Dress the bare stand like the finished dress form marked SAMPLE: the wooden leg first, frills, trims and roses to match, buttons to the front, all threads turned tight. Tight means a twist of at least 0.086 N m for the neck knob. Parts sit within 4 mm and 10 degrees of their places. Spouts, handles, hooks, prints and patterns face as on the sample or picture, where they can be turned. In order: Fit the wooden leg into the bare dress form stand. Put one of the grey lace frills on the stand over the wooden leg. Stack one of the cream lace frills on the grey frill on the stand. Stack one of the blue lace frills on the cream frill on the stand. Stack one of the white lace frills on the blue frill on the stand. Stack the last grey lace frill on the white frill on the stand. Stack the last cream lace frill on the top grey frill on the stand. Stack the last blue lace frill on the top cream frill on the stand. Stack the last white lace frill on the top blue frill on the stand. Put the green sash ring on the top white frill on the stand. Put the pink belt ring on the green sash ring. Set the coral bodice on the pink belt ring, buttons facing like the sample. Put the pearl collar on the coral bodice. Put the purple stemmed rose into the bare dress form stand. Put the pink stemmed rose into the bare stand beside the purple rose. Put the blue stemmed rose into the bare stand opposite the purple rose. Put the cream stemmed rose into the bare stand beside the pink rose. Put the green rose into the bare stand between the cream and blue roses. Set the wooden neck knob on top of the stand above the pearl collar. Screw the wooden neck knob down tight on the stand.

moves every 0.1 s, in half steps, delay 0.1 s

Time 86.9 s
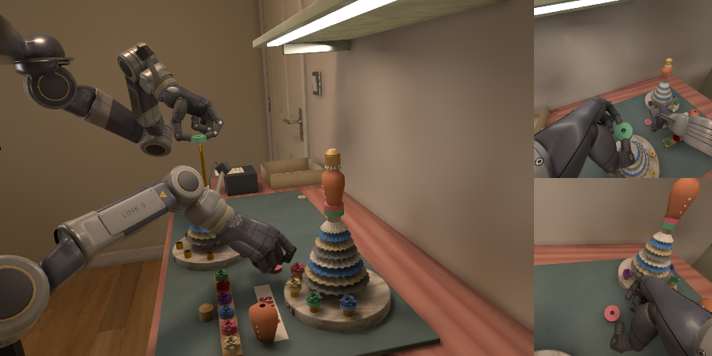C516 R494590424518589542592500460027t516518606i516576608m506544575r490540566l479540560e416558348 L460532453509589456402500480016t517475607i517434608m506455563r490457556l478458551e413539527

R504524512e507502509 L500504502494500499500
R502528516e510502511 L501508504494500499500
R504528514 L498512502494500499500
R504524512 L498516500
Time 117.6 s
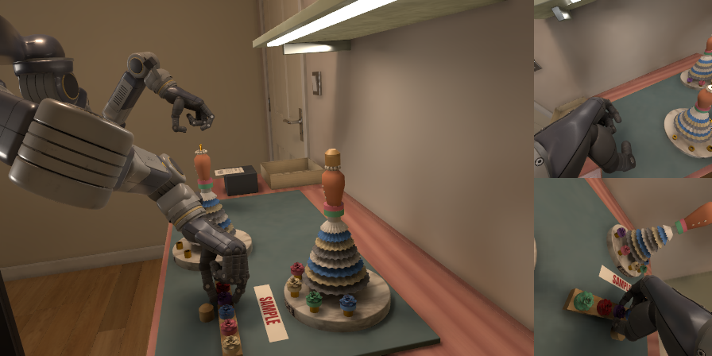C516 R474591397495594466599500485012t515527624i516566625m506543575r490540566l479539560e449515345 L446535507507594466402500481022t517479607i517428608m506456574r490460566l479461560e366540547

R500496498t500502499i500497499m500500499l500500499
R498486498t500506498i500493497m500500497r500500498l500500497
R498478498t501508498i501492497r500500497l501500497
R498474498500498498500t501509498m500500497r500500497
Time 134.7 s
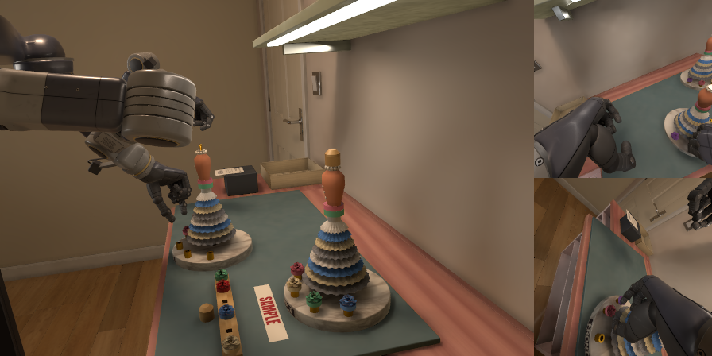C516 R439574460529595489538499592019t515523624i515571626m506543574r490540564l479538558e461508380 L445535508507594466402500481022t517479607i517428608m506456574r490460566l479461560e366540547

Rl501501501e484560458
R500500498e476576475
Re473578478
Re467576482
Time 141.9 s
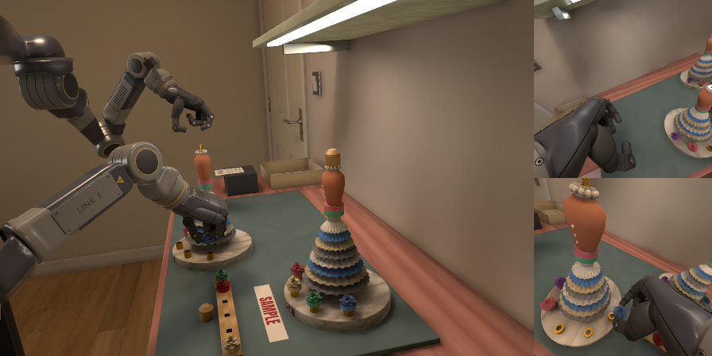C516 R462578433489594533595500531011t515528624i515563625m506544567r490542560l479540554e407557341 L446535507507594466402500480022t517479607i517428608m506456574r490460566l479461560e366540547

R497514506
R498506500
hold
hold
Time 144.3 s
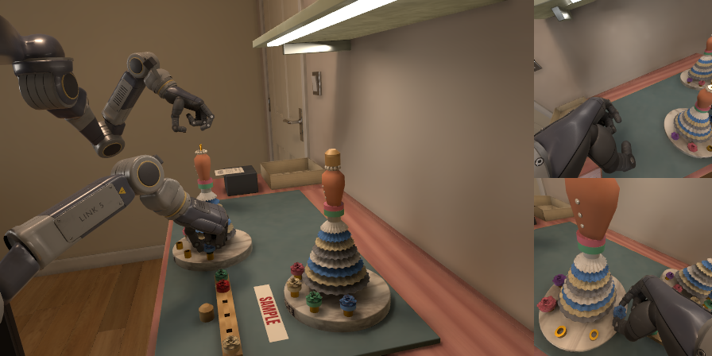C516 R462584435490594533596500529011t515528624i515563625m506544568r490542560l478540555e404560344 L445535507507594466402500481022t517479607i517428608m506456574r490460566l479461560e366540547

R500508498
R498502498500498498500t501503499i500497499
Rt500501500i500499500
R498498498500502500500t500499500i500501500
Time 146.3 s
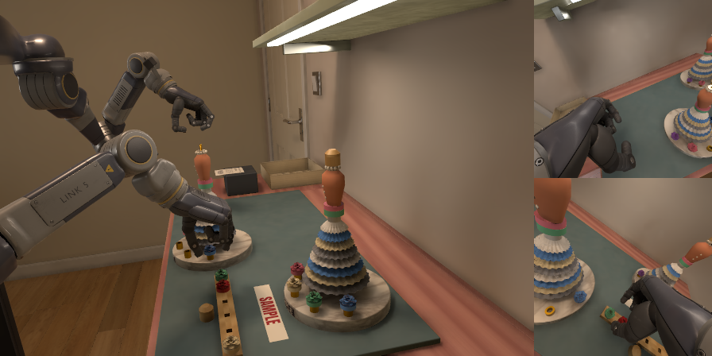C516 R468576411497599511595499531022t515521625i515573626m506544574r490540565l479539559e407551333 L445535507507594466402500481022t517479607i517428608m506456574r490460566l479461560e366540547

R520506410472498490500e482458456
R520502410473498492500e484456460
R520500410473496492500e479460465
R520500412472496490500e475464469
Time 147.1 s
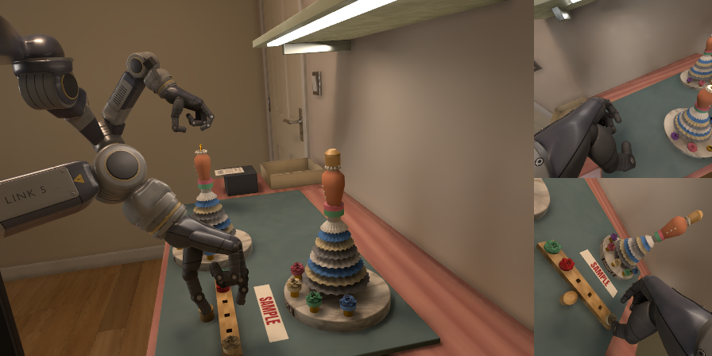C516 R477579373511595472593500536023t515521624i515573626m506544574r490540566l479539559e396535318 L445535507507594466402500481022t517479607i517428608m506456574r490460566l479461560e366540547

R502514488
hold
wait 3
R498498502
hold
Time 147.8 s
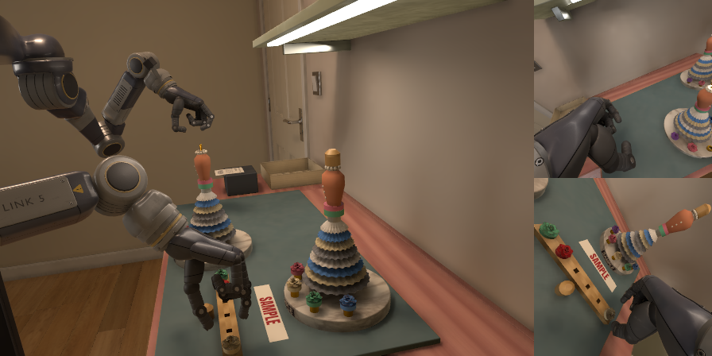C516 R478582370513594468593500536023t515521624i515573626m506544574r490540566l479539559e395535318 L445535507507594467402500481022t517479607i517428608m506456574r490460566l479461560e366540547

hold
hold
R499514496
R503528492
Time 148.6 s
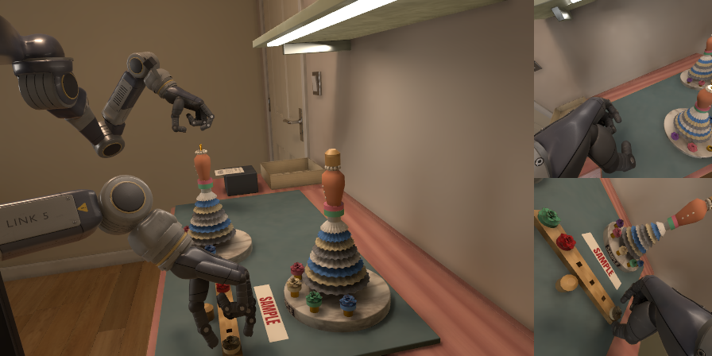C516 R479589368513594469593500537023t515521624i515573626m506544574r490540566l479539559e393537319 L445535507507594466402500481022t517479607i517428608m506456574r490460566l479461560e366540547

R499510496t500505500i500494500
R498502498500502500500i500494500
Rt500504500i500494500
Rt500504500i500494500
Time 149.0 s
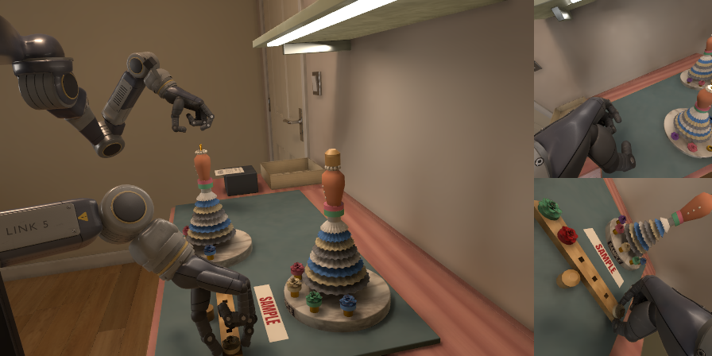C516 R480591367513594468593500536015t515525624i515567626m506544574r490540566l479539559e392538319 L445535507507594467402500481022t517479607i517428608m506456574r490460566l479461560e366540547

Rt500504500i500494500
Rt500500499i500497499
Rt501504499i501494498m500500499r500500499
R498498500t501509498i502490497m500500497r500500497l500500497
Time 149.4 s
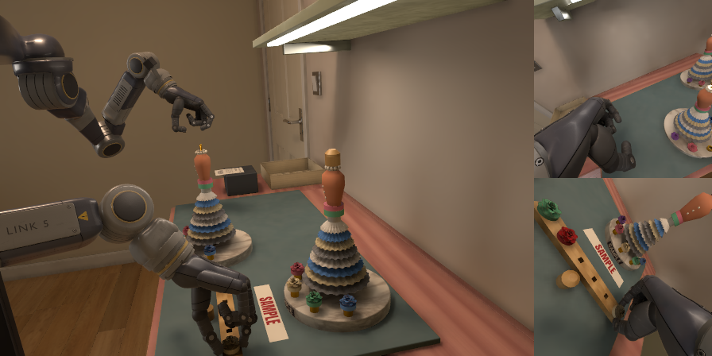C516 R480591367513594468593500536012t515527624i515563626m506544574r490540566l479539559e392538319 L445535507507594466402500481022t517479607i517428608m506456574r490460566l479461560e366540547

R498490500l501500497
R498478500m500500497r500500497
R498474500t500508498m500500497r500500497l501501497
R496472503500496500500m500500497
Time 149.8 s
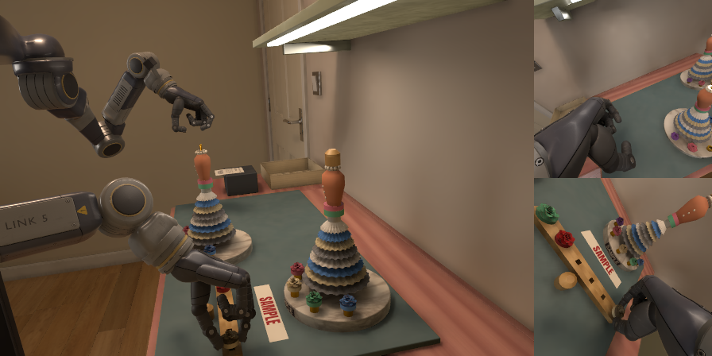C516 R480588367513594468593500536010t515528624i516562626m507544571r490540563l479539556e393537319 L445535507507594466402500481022t517479607i517428608m506456574r490460566l479461560e366540547

R492470513500490500500m500500497r500500497l500500498
R485468524500486500500m500500497r500501497l500500498
R474472544500480500500e513480490
R464478562500474498500t501508498m500500497r500501497l500501498
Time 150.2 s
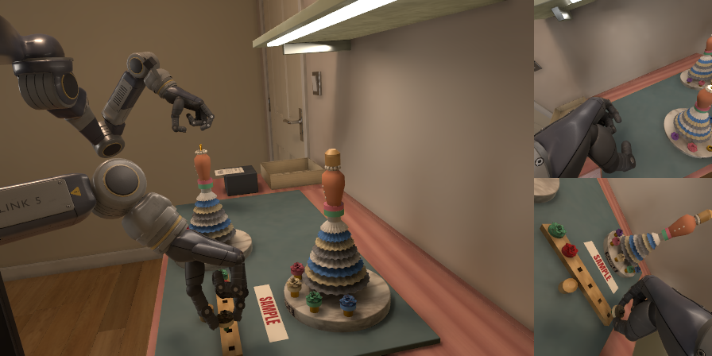C516 R478581372515594470590500544010t515528624i516562626m507544567r490541559l479540553e394534317 L445535507507594467402500481022t517479607i517428608m506456574r490460566l479461560e366540547

R458484575500470498500
R453490583500466500500
R449494584500466500500m500501498r500501499l500501499
R449496584500466500500
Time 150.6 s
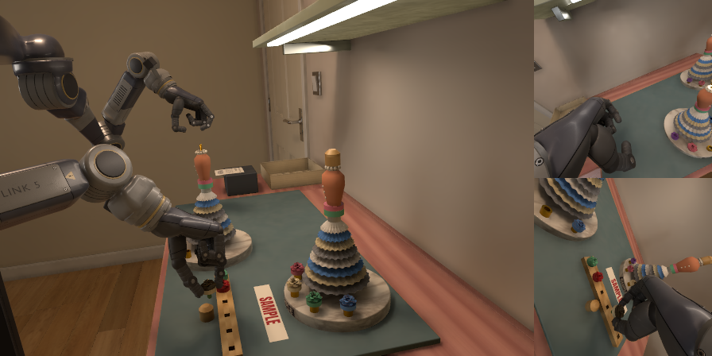C516 R468578389523594474576499564010t515528624i516562626m507544564r490541557l479541551e398532317 L445535507507594466402500480022t517479607i517428608m506456574r490460566l479461560e366540547

R449498584500466500500
R451498582500466500500
R453498581500464500500
R453496581500464500500
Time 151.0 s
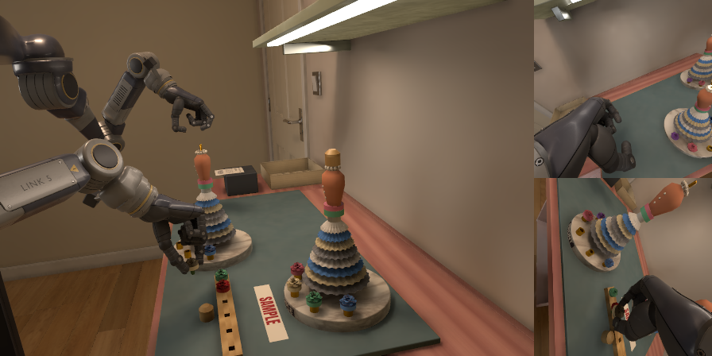C516 R458578408529594480557500582011t515528624i516562626m507545563r490542556l478541551e406535320 L445535507507594467402500480022t517479607i517428608m506456574r490460566l479461560e366540547

R455496581500466502500
R457496581500466502500
R459494581500466500500e566512551
R463494580500466500500e567510557
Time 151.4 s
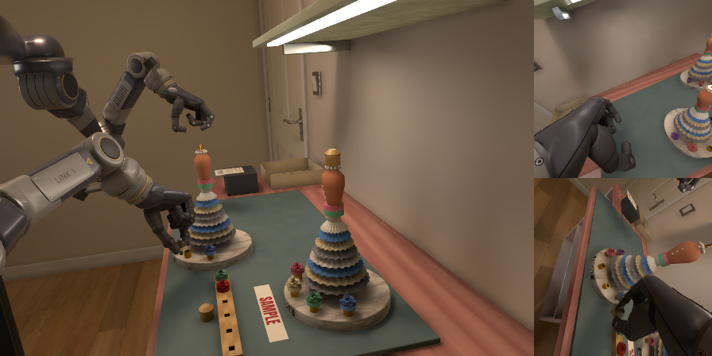C516 R449577426533594488533500594011t515528624i516562626m507545563r490542556l478541551e420539329 L445535507507594467402500480022t517479607i517428608m506456574r490460566l479461560e366540547

R467496579502468500500e559510562
R472498577502470500500
R479506566502472502500
R485512551502478502500
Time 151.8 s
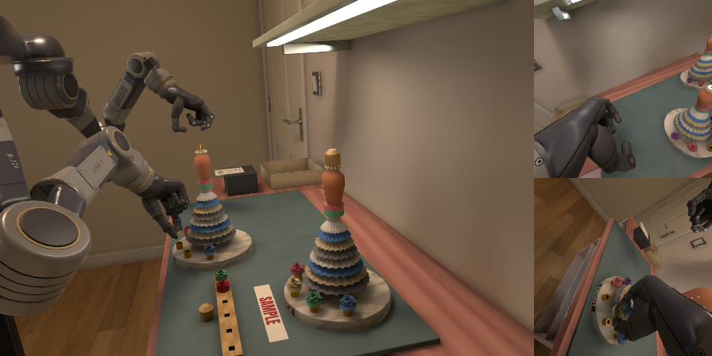C516 R442577444534594496509500600011t515528624i516562626m507545563r490542556l478541551e433541343 L445535507507594467402500480022t517479607i517428608m506456574r490460566l479461560e366540547

R492518527500484500500
R497520510500488500500
R498512502502494500500
hold
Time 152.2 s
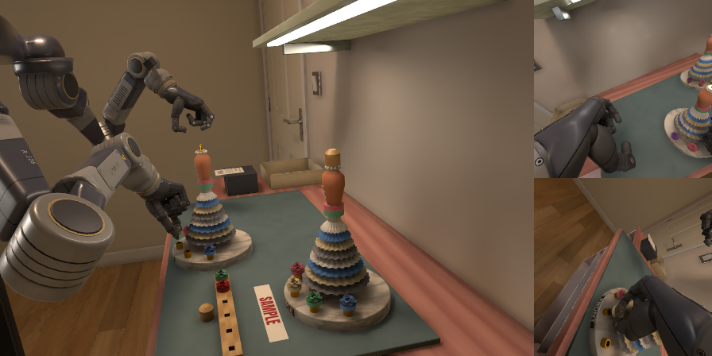C516 R441581450534594500498501600011t515528624i516562626m507545563r490542556l478541551e438541348 L445535507507594466402500481022t517479607i517428608m506456574r490460566l479461560e366540547

hold
hold
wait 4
R500502498
R500504500
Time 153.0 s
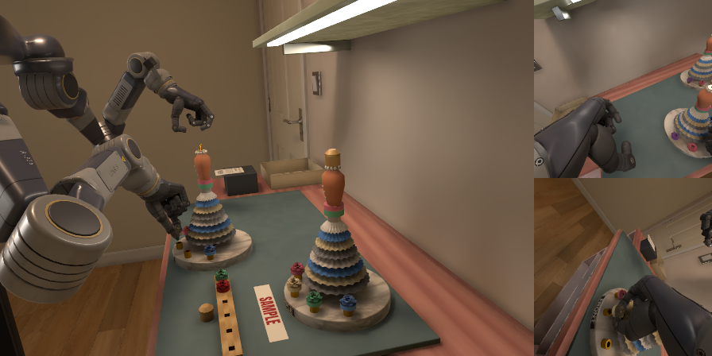C516 R441581450534594501498500600011t515528624i516562626m507545563r490542556l478541551e437541348 L445535507507594466402500481022t517479607i517428608m506456574r490460566l479461560e366540547

R500506500
R500508498
R500510498t502508498r499501499
R500510498
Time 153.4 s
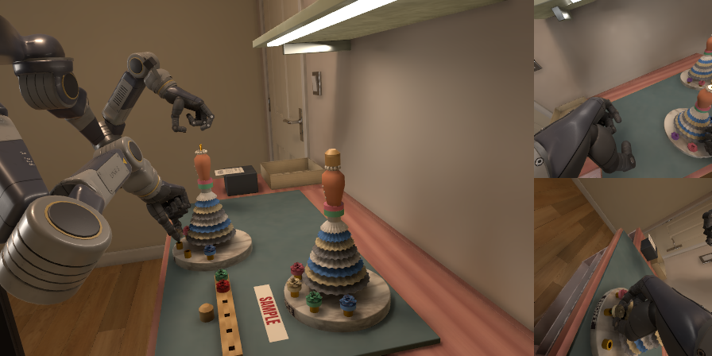C516 R441582451534594501498500600011t515528624i516562626m507545563r490542556l478541551e437542347 L445535507507594466402500481022t517479607i517428608m506456574r490460566l479461560e366540547

R500506498
hold
hold
R498506498
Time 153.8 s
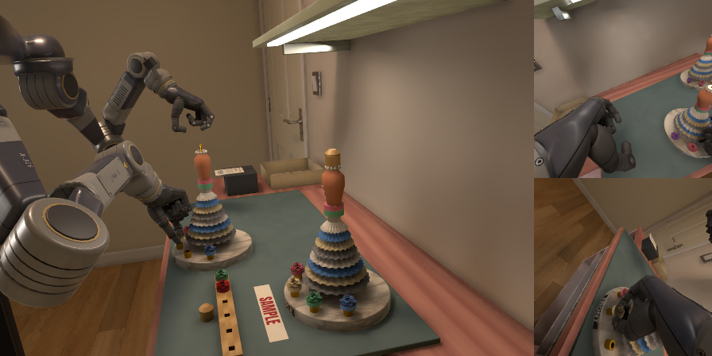C516 R441584450534594501498500600011t516528624i516562626m507545563r490543556l478542551e436542347 L445535507507594466402500481022t517479607i517428608m506456574r490460566l479461560e366540547

R498512498
R498508498500498500500
Rt500506499i500494498
Rt500502500i500498500
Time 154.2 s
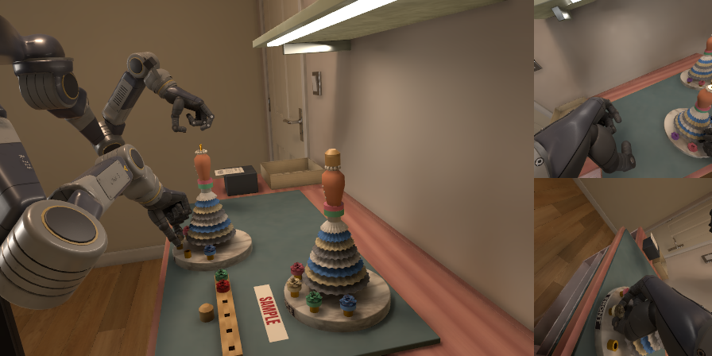C516 R441586450534594501497500600011t516528624i516562626m507545563r490543556l478542551e436542347 L445535507507594466402500481022t517479607i517428608m506456574r490460566l479461560e366540547

R498500500500502500500t500499500i500501500
Rt500498500i500502500
Rt500497500i500503500
R500498498t500496500i500504500
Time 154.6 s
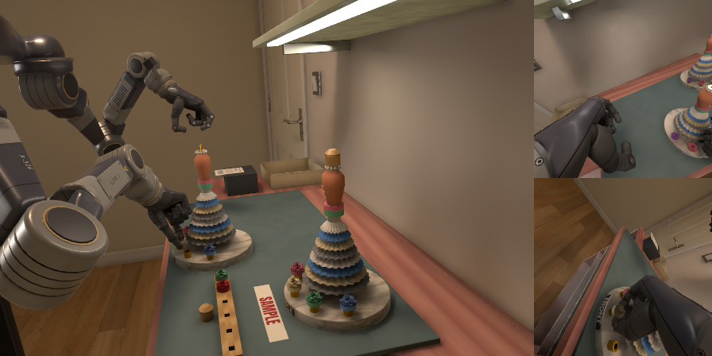C516 R441586451534594501498500600014t516526624i516564626m507545563r490543556l478542551e436543347 L445535507507594466402500481022t517479607i517428608m506456574r490460566l479461560e366540547

Ri500506500m500499505r500498504l500499504
Rt499499500m500499506r500499504l500499503
Rm500500506r500498507l501498505
R494490499m500500506l500500503
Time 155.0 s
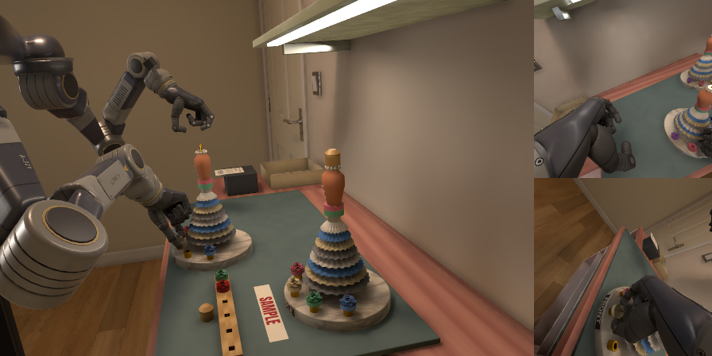C516 R441586451534594501498500600019t516523624i516570626m507544567r490541559l478541553e436543347 L445535507507594466402500481022t517479607i517428608m506456574r490460566l479461560e366540547

R488472498m500500505r500500504l500500503
R483460496500502500500r500500502
R485462496502504502500r500500502l501500502
R490468489505510503500m499500501
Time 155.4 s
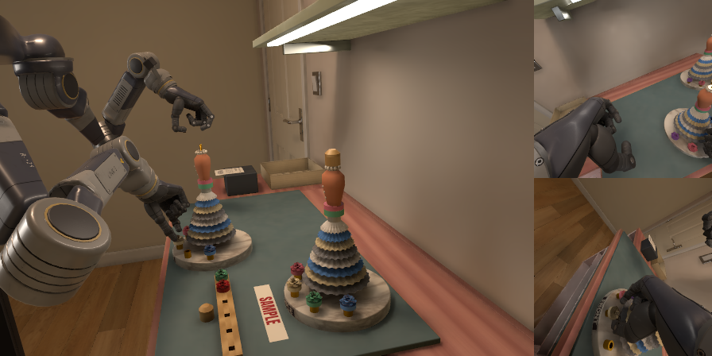C516 R440581450534594501498500600019t515523624i516571626m507544573r490541564l478540557e437542348 L445535507507594466402500481022t517479607i517428608m506456574r490460566l479461560e366540547

R496474474507520507500r500500501
R503482463510528511500t500498500i500502500m500500501l500499501
R510492456510530513500i499502500
R515498451510532513500
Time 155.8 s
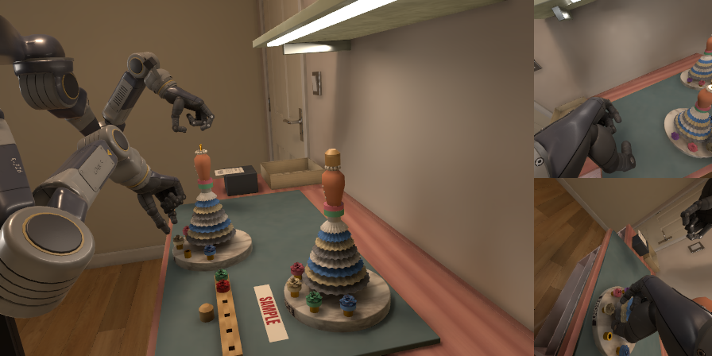C516 R439575446529596502512495599020t515523624i516571626m506544574r490540566l478540559e431544343 L445535507507594466402500481022t517479607i517428608m506456574r490460566l479461560e366540547

R518502453512532512500
R520504457512532512500
R522504458512532512500
R525504460512532514500
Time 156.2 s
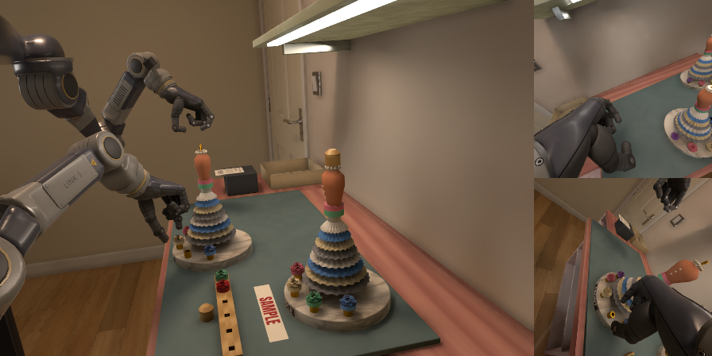C516 R443575436520598504537489592022t515521624i515573626m506544574r490540566l478539559e418545333 L445535507507594466402500481022t517479607i517428608m506456574r490460566l479461560e366540547

R525504460510532515500
R527504462510532513500
R529504464512532512500
R529504466512532512500
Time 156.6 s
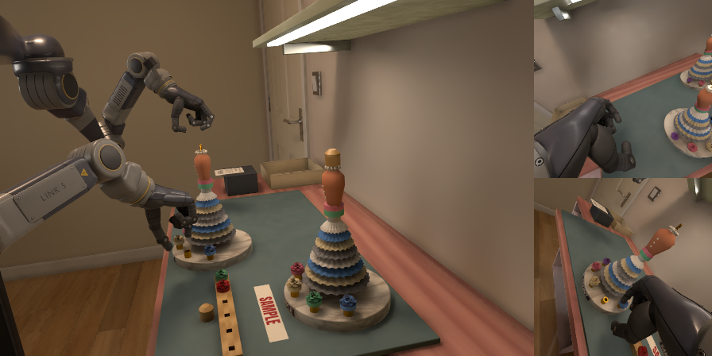C516 R448576427511599509560486579022t515521624i515573626m506544574r490540566l478539559e406546328 L445535507507594466402500481022t517479607i517428608m506456574r490460566l479461560e366540547

R530502468510532513500
R532502469510532513500
R534502471510532513500
R533502473512532512500
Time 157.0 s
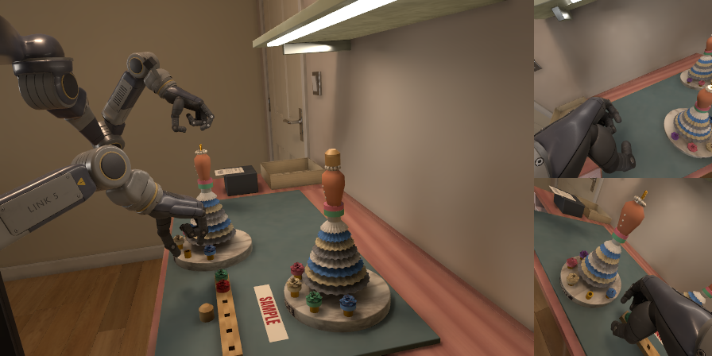C516 R455577420504599516579487560022t515521624i515573626m506544574r490540566l478539559e399548327 L445535507507594466402500481022t517479607i517428608m506456574r490460566l479461560e366540547

R533502473512532512500
R533502475510532513500
R535504477510532513500
R534508481512532512500
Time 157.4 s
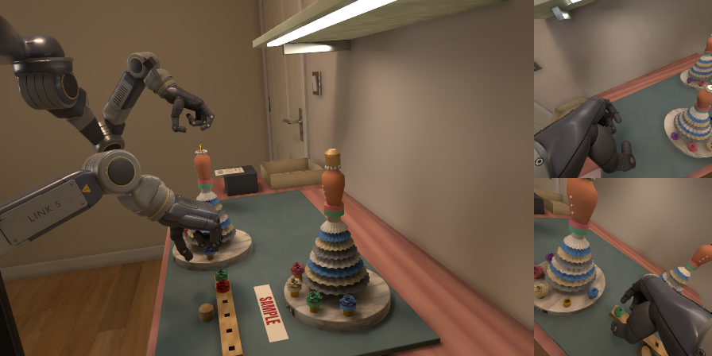C516 R463578415499597524592492538022t515521624i515573626m506544574r490540566l478539559e395552331 L445535507507594466402500481022t517479607i517428608m506456574r490460566l479461560e366540547

R530512486510530511500
R523514489507526509500
R510514497507518507500e498512514
R504510499505510503500
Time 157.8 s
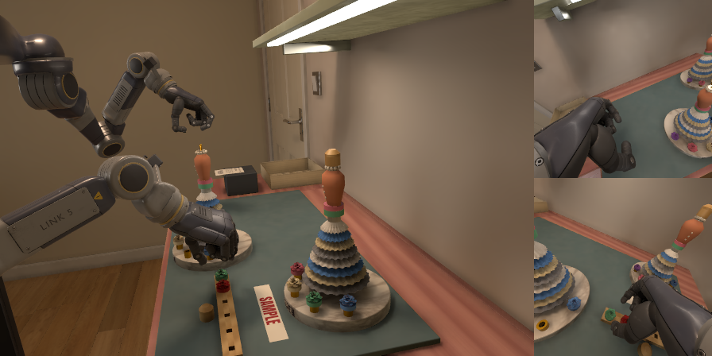C516 R470580412496595532599498516022t515521624i515573626m506544574r490540566l478539559e394556336 L446535507507594466402500481022t517479607i517428608m506456574r490460566l479461560e366540547

hold
R498500500500502500500
hold
hold
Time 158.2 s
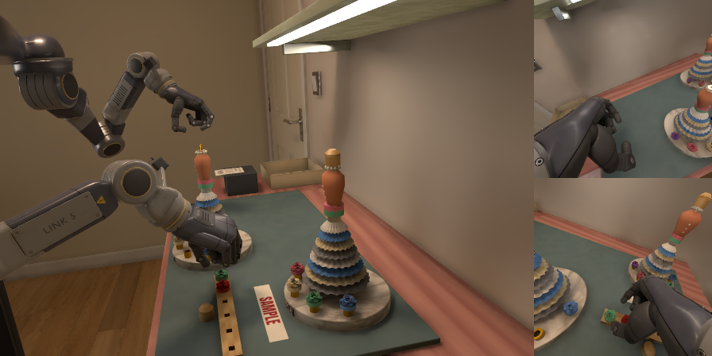C516 R470582412496594534599500511022t515521624i515573626m506544574r490540566l478539559e394557337 L445535507507594466402500481022t517479607i517428608m506456574r490460566l479461560e366540547

R497512505
R497528508
R497532510
R497528508
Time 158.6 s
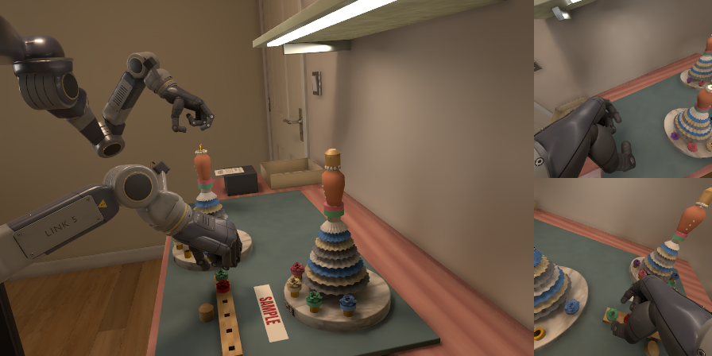C516 R470585414496594534599500511022t515521624i515573626m506544574r490540566l478539559e393558338 L445535507507594466402500481022t517479607i517428608m506456574r490460566l479461560e366540547

R497524506500498498500
R495520507500496498500t500504500i500494500
R497512505500500500500t500505500i500493500
Rt500505500i500493499
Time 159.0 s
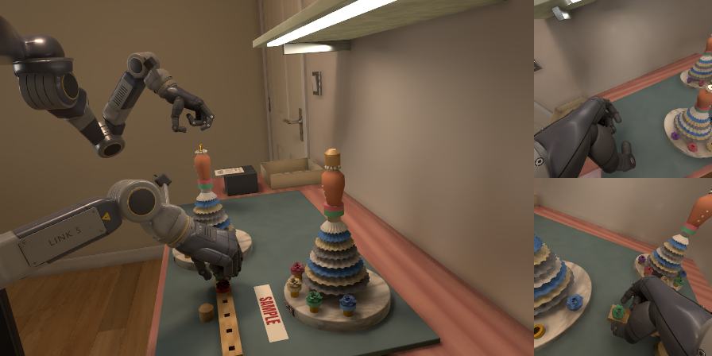C516 R470590415496594534599499512021t515522624i515572626m506544574r490540566l478539559e391559339 L445535507507594466402500481022t517479607i517428608m506456574r490460566l479461560e366540547

Rt500504500i501493499
Rt500504500i501494500
Rt500501500i500501500
Rt500503499i500497499m500500499l501500500
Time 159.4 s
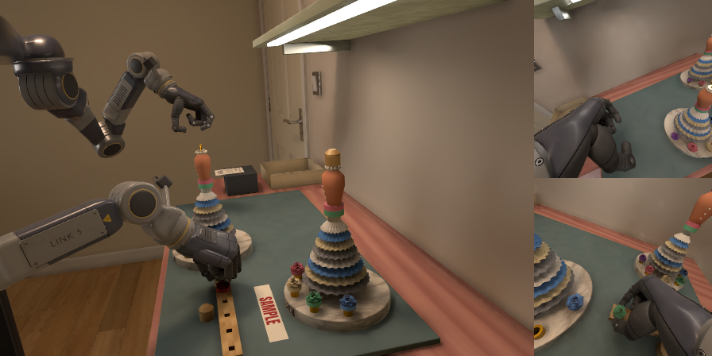C516 R470591416497594534599500511012t515527625i516564626m506544574r490540566l478539559e391559339 L445535507507594466402500481022t517479607i517428608m506456574r490460566l479461560e366540547

Rt501508498i501493497m500500497r500500497l501501498
R498498498i501492498
R498490498t501508498i501492498m500500497r500500497l501500497
R498480498m500500497r500500497l501500498
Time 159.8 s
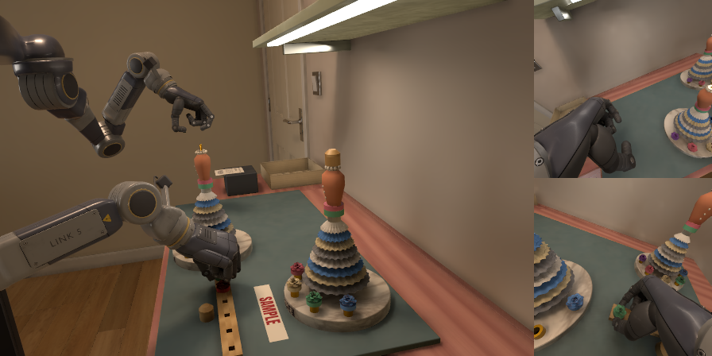C516 R470591416497594534599500511011t515528624i516563625m507544572r490540564l479540558e391559339 L445535507507594466402500481022t517479607i517428608m506456574r490460566l479461560e366540547

R498474500500502500500m500500497l500500498
R498472502m500500497r500500497l500500498
R495468509498508502500
R492464517497514506500m500500497r500501497l500501498
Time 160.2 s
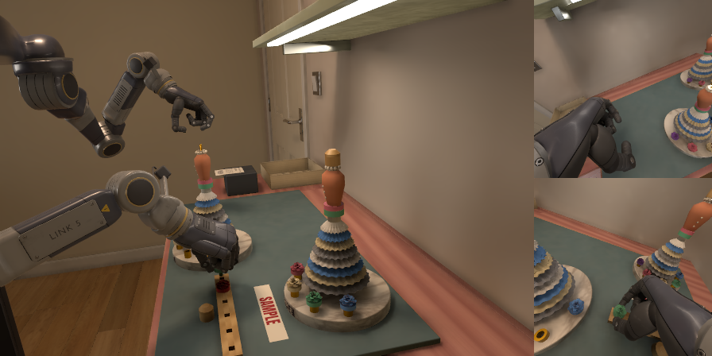C516 R470586416497594534599499510010t515529624i516563625m507544568r490540561l479540555e393560340 L445535507507594466402500481022t517479607i517428608m506456574r490460566l479461560e366540547

R486458530495518509500
R476456542495522509500m500500497r500501498l500501498
R463464552495526507500
R454476557497528505500m500501498r500501498l500501498e547512562
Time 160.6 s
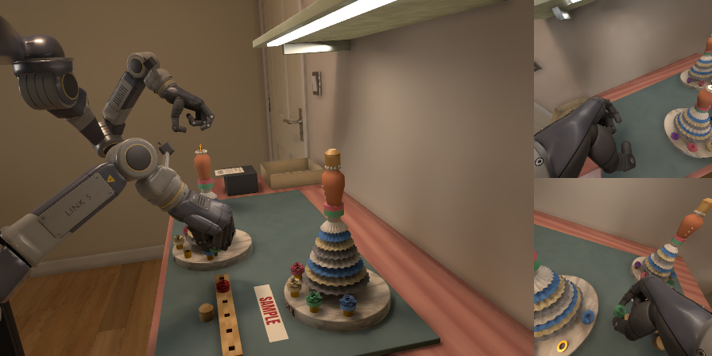C516 R467577422496595532600506497010t515529624i516563625m507544565r490541558l478541553e401564351 L446535507507594467402500480022t517479607i517428608m506456574r490460566l479461560e366540547

R443492554500528498500e519514552
R436508547501526492500e486518544
R441520537503522490500e470516529
R453526525503518490500
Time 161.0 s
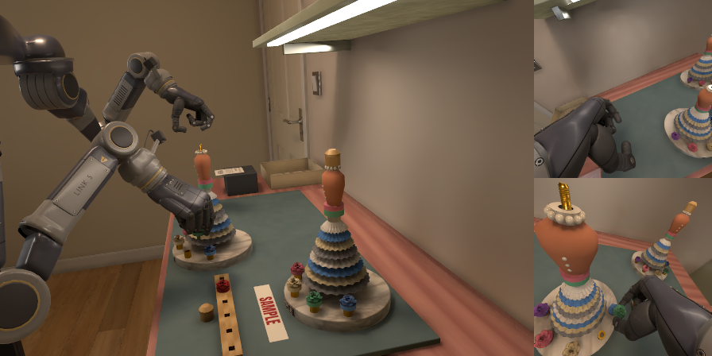C516 R455575434503595531597505475011t515529624i516563625m507545563r490542556l478542551e405568363 L446535507507594466402500481022t517479607i517428608m506456574r490460566l479461560e366540547

R469528512503514494500
R482524504501510496500
R494514499
R498504498500502500500
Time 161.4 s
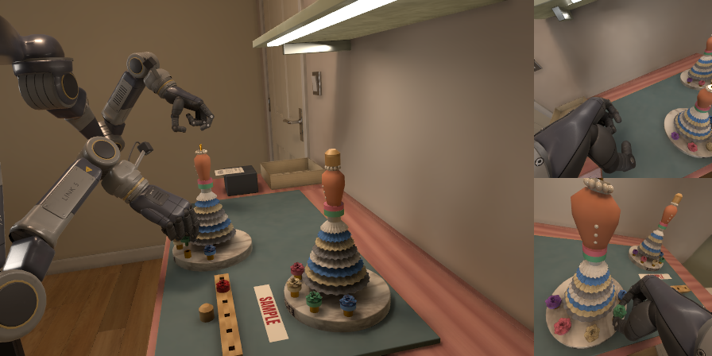C516 R448580438513594532594499465011t515529624i516563625m507545563r490542556l478542551e402569363 L445535507507594466402500481022t517479607i517428608m506456574r490460566l479461560e366540547

hold
hold
R498502498
R498504498
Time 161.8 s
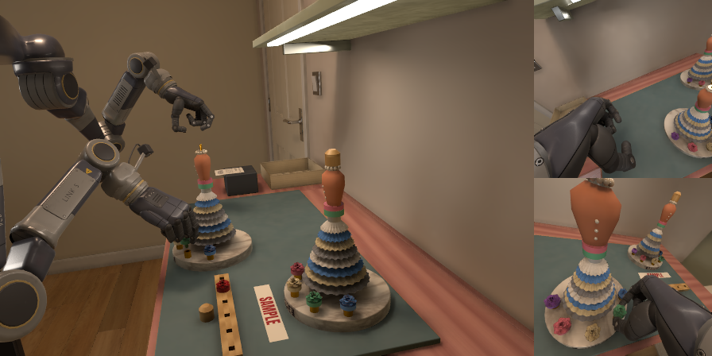C516 R448581438513594532593499464011t515529624i516563625m507545563r490542556l478542551e402569363 L445535507507594466402500481022t517479607i517428608m506456574r490460566l479461560e366540547

R500506498
R500508498
R498510498
R498510498
